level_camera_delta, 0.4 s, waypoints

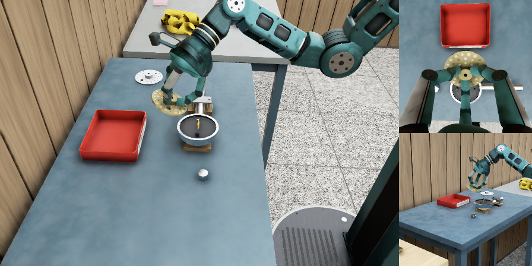R -55 464 671, -41 91 -1, 49 23 84, 21, tips 0 -19 151, 17 10 151, -16 9 151. Base. Camera 606, 1 65 76, 100 -2 0

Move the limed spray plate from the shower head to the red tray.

R498501500500500500485t500514493i482489489m519489489 B604500501
